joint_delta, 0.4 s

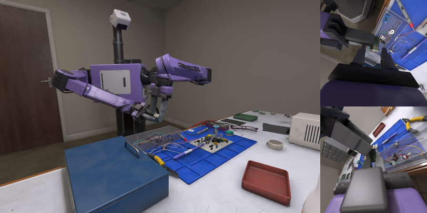R joints 89 -11 63 104 -32 68 -46, 342 293 109, 51 85 -15, 63 -48 -60, 16. L joints 159 91 29 131 68 111 155, 365 305 144, -2 -19 -98, 49 85 -17, 44. Torso joints 642. Camera 1009 419 294, -97 -15 -19, -15 99 -1

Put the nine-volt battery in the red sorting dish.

R500500500500500500500484 L497506497502496494504460
